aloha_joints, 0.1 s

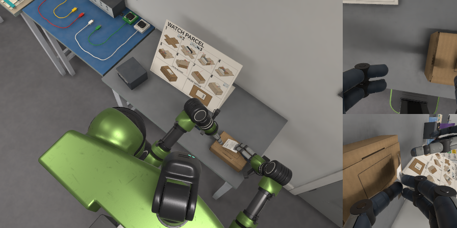R joints -5 -6 114 20 -96 -71, 460 -31 108, 20 87 -46, 0 47 88, 0, tips 0 -4 147, 12 11 146, -12 9 148. L joints -7 -7 126 33 -103 106, 430 139 112, 17 11 -98, 2 -99 -10, 95, tips 0 88 139, 12 -23 131, -12 -25 131. Torso joints 617. Base. Camera -10 -25 1349, 30 25 -92, 65 -76 1
[-0.115, -0.114, 2.203, 0.583, -1.795, 1.859, 0.75, 0.000, 0.088, 0.139, 0.012, -0.023, 0.131, -0.012, -0.025, 0.131, -0.089, -0.105, 1.994, 0.357, -1.682, -1.247, 0.00, 0.000, -0.004, 0.147, 0.012, 0.011, 0.146, -0.012, 0.009, 0.148, 0.617, 0.000, 0.000, 0.000]

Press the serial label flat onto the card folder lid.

[-0.117, -0.113, 2.204, 0.583, -1.795, 1.861, 0.75, 0.000, 0.088, 0.139, 0.012, -0.023, 0.131, -0.012, -0.024, 0.131, -0.088, -0.104, 1.994, 0.357, -1.683, -1.248, 0.00, 0.000, 0.000, 0.145, 0.012, 0.008, 0.145, -0.012, 0.006, 0.147, 0.617, 0.000, 0.000, 0.000]
